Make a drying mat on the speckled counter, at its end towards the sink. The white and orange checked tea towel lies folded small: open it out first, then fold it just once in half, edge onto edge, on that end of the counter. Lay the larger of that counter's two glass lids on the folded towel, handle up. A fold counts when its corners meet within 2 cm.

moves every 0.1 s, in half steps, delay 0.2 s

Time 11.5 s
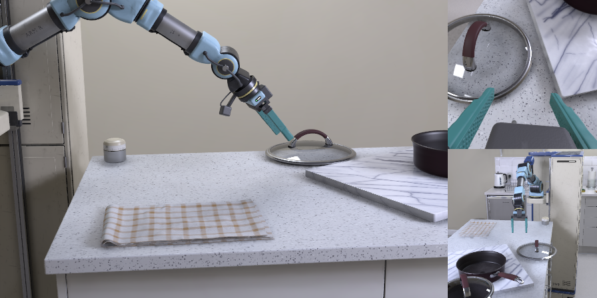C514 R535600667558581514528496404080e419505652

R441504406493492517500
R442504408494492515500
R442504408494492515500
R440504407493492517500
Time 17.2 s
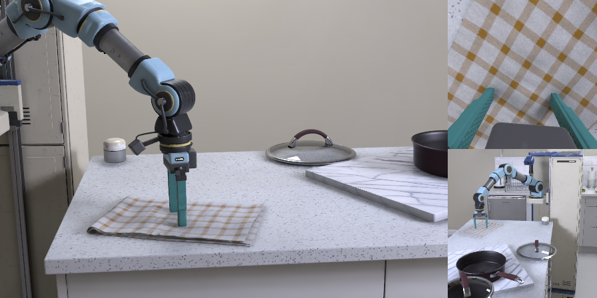C514 R472621577500600500518500402080e405509614

R483504510502538501500
R481504506500536500500
R479504505500536500500
R476504503502538501500
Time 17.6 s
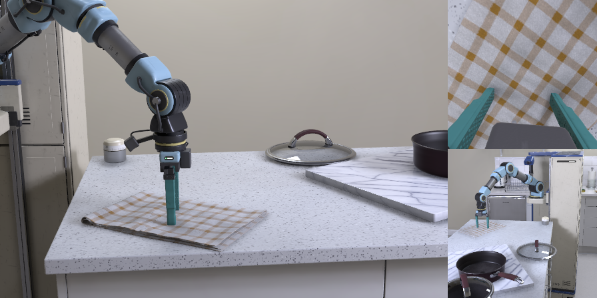C514 R469621579500600500491500400080e405506617

R474504499502538501500
R469504496502536501500
R469504493502536501500
R467504492502536501500
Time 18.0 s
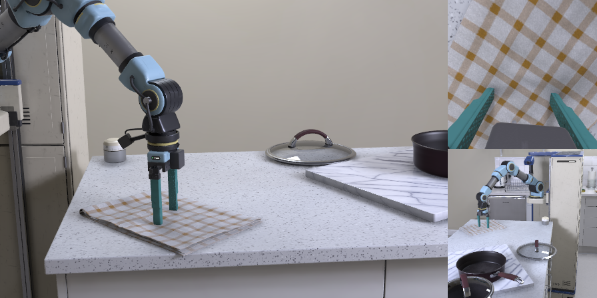C514 R464621579500600500465500406080e404503619

R466504489500536500500
R463504487500538500500
R461504485502538501500
R460504484503538499500
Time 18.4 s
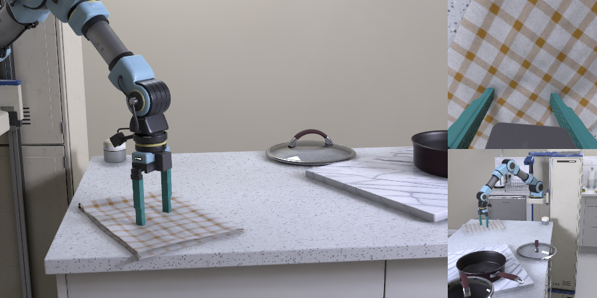C514 R458621577500600499442500419080e402500620

R459504481500536500500
R461504483502534501500
R465504483502530501500e497496501
R473504486500522500500
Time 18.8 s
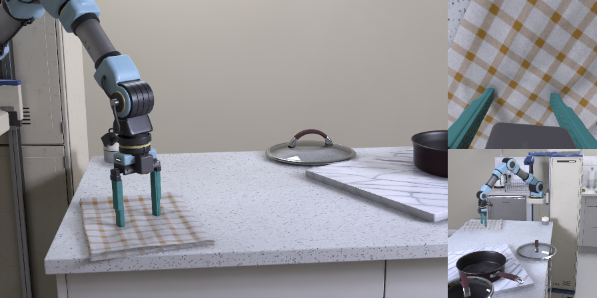C514 R450621573500600499422500437080e400498620

R483504493500514500500
R490504498
hold
hold
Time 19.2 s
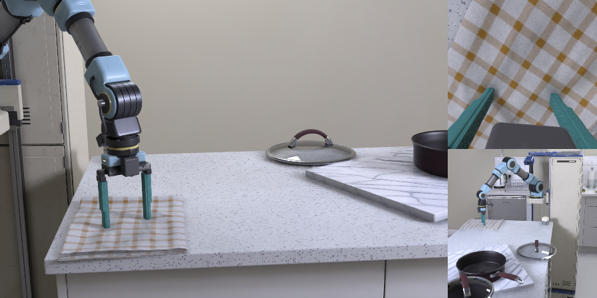C514 R445621571500600499414500449080e400497620

R497492501
R497478501501500498490
R501456496501498496460
R507444490499494494460
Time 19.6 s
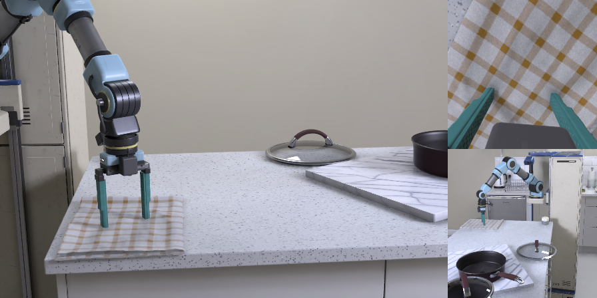C514 R445619571500600500414500449078e399496620

R510452485496484488465
R513470482494476481500
R514478476493474478500
R517482475495472479500
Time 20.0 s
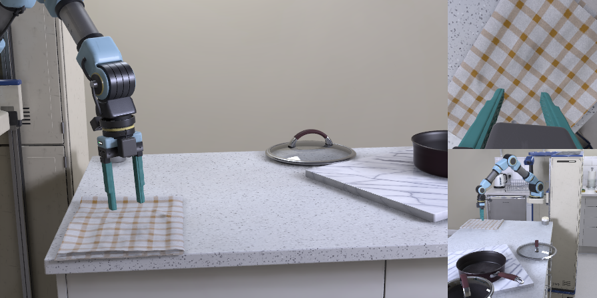C514 R447610568509600498420506440042e392490619

R517484475496472478500
R518486474494472477500
R518488474493472478500
R518490474493472478500
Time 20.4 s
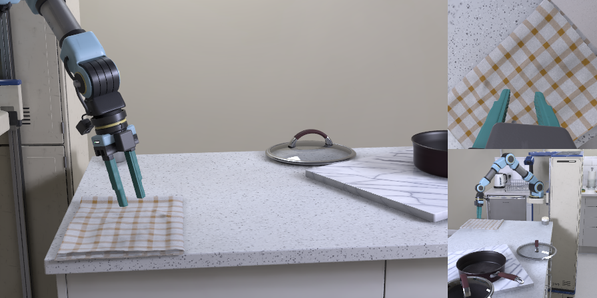C514 R451607562526597498437515424034e383489612

R519492472494474477500
R518494471494474477500
R519496472494472477500
R519498472494472477500
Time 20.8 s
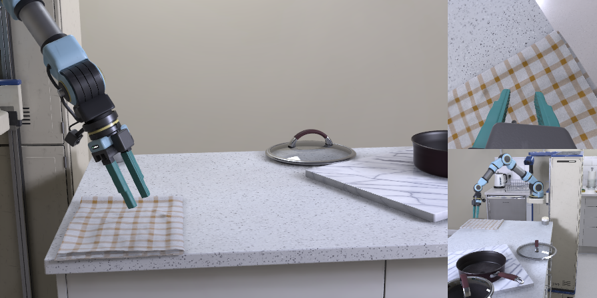C514 R456606556542591501457520412034e374492601

R519498472493472478500
R521496470493472478500
R519498472494472477500
R519500472494474477500
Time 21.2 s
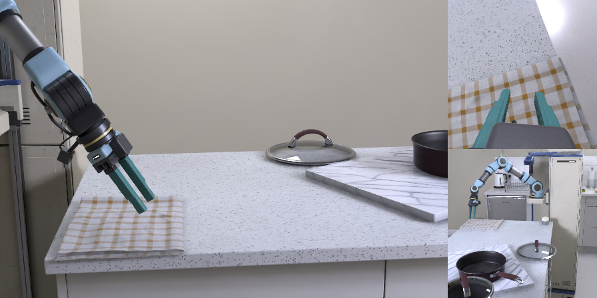C514 R461605550555583507480521404034e365501589

R519500472494474477500
R518502474496472478500
R518504474493472478500
R520508475493472478500
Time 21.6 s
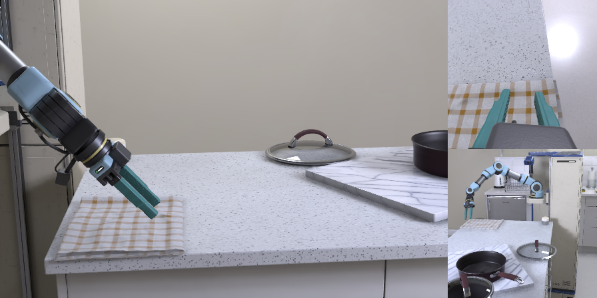C514 R465606543567572519507519402034e359515578

R518510474494472477500
R517512475494474477500
R517514475494474477500
R519514477493472478500
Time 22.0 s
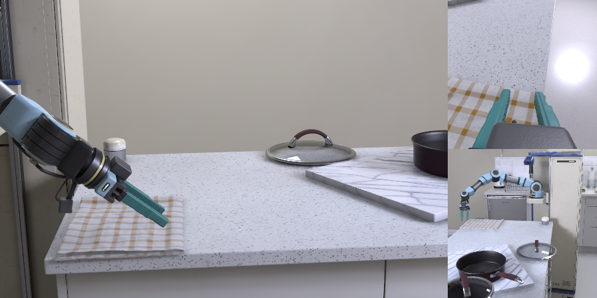C514 R469608538572563529527512405034e358533572

R516516480495474479500
R513512482495478482500
R510508485496486485500
R507504493497492491500
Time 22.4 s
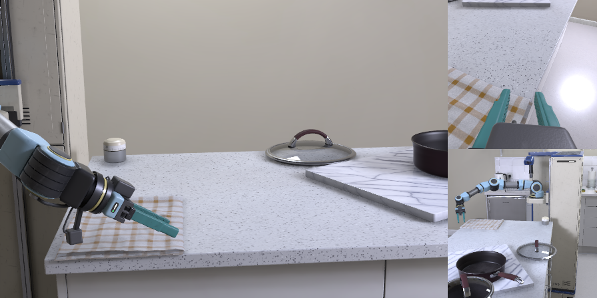C514 R473612533574553541547503412034e368554572

R502500497
hold
R500498500500500500500
hold
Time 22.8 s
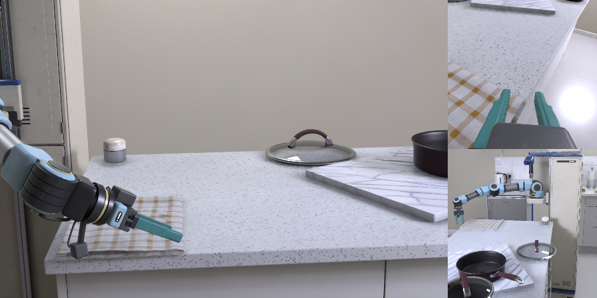C514 R474613532575550543550500413034e373560574

R499498502
hold
hold
R499498502498500503500
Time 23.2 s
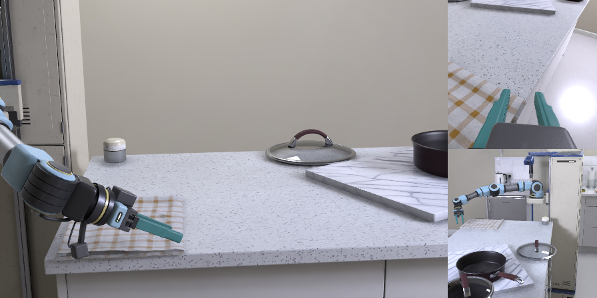C514 R474613532575550543550500413034e373560574

R499498502496502509500
R499498502494506515500
R496500502492508521500
R496500502491510528500
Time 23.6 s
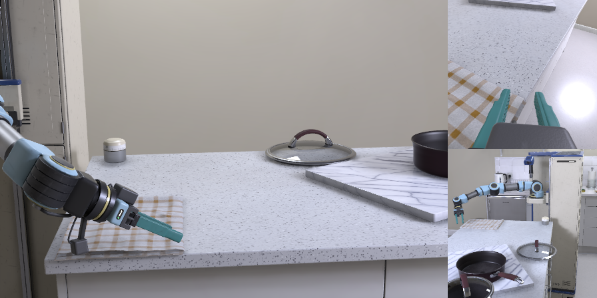C514 R474613532572556540548501412034e372556573

R496500502489512529500
R495500504488512531500
R493500503488512531500
R496500502488512531500
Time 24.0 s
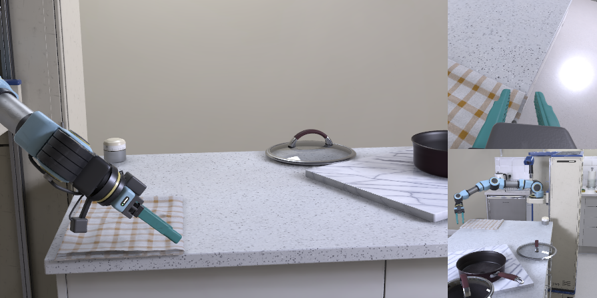C514 R472614532561573530540504409034e373543575

R496500502488512531500
R496500502488512531500
R496500502490512532500
R496500502489510534500
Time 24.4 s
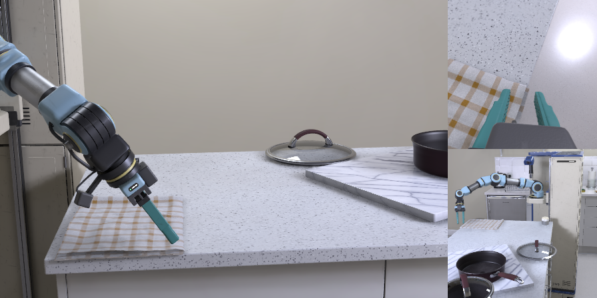C514 R472614532545588518531504405034e381534581

R495502504488510531500
R495500504488510528500
R494500501490510525500
R499500502493508517500
